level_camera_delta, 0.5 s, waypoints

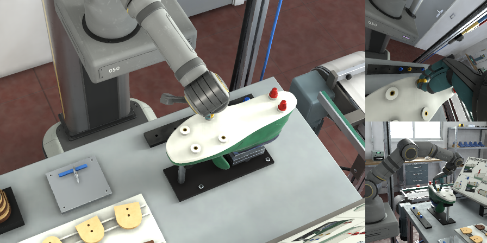R 108 1024 764, 0 100 0, 35 0 94, 8, tips 13 28 105, 20 47 105, 6 50 106. Base. Camera 1223, 4 81 58, 100 -5 0

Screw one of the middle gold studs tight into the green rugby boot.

R501500502500623500492t501515495i498494498m499492496 B500500500
